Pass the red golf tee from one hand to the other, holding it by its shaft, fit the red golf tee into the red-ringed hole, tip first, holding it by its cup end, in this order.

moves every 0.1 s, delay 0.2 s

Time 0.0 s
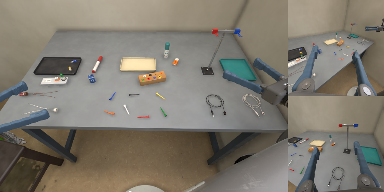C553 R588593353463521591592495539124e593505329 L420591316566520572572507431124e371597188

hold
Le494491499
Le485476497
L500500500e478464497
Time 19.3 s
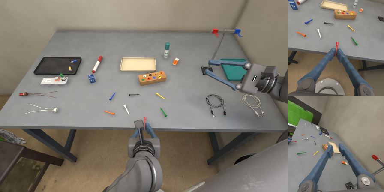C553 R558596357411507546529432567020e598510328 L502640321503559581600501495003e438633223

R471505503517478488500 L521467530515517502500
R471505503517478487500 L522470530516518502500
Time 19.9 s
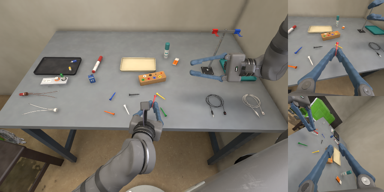C553 R544598358403518514491413548020e587508333 L511624335523540589595509472003e432629235

R472506503517478488500e442495511 L512484515509511501500
R473506501517478488500e445494506 L508490509506507501500
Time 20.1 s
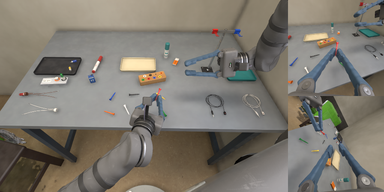C553 R540600359403524503479409536020e579507335 L515619340531532589592514463003e428627239

R474507499517478488500e442495503 L505495505
R477510495516478488500e438498501 L503498503502502500500
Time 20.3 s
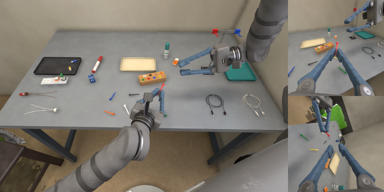C553 R534601360406533491466408519020e564505338 L517615344538526589589517457003e425624244

R481512490516480489500e436501499 L502498502501502500500
R485512487513483490500e442504497
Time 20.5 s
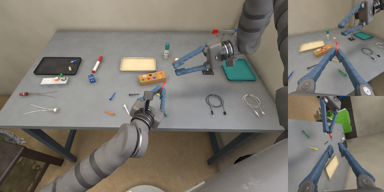C553 R529602359411541482457410504020e553505338 L518614345540525588588519456003e425624244

R490510487510487493500e453505495
R494507491506492495500e467506497
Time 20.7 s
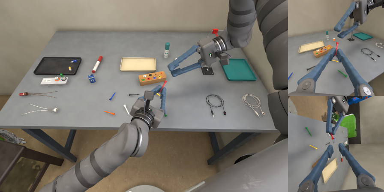C553 R526604358415548477452412494020e548505338 L518614345540524588587519455003e425624244

R497504495503496498500e479506498
R498501498502498499500e486505499
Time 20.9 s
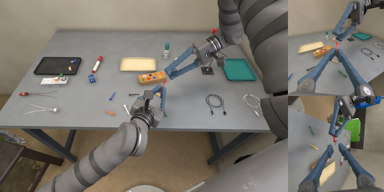C553 R524606355421554473449416482020e536506337 L518614345541524588587519454003e425624245

R499501499e489505500
hold
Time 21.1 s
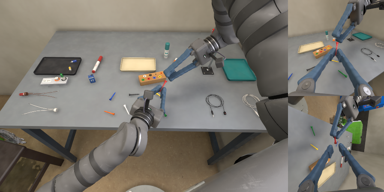C553 R524607354422556472448417479020e534507337 L518614345541524588587519454003e425624245

hold
hold
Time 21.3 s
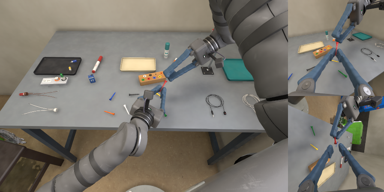C553 R524607354422556472448417478020e532507337 L518614345541524588587519454003e424624245

R495505493e488506499
R491509488e478512498
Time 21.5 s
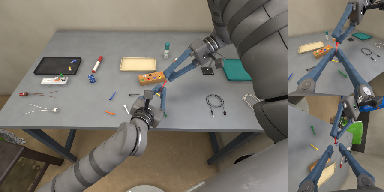C553 R523607354422556472448417478020e531508337 L518614345541524588587519454003e424624245

R489511485e474514497
R490509487e479512497
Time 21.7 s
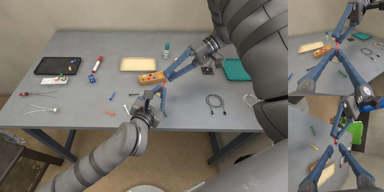C553 R523608353422556472448417478020e528510336 L518614345541524588587519454003e424624245

R494506491500499500500
hold
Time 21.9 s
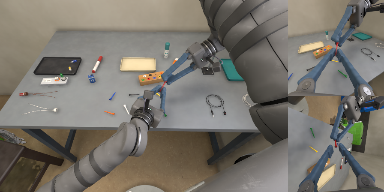C553 R521609351422556472448417478020e526511336 L518614345541524588587519454003e425624245

hold
hold
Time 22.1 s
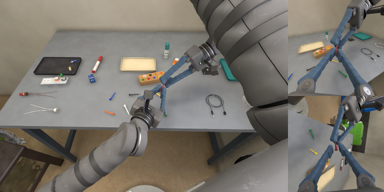C553 R520611349422556472448417478020e523513336 L518614345541524588587519454003e425624245

R500500500499500500480
hold
hold
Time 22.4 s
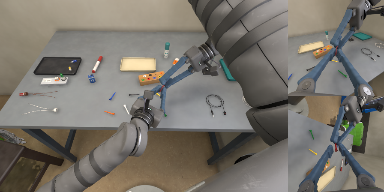C553 R520611349423556471448417478020e523513336 L518614345541524588587519454003e424624245

hold
hold
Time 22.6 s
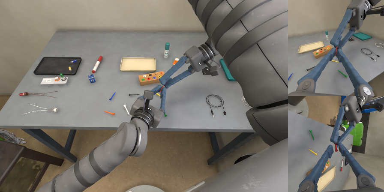C553 R520611349423556471448417478020e523513336 L518614345541524588587519454003e424624245

hold
hold
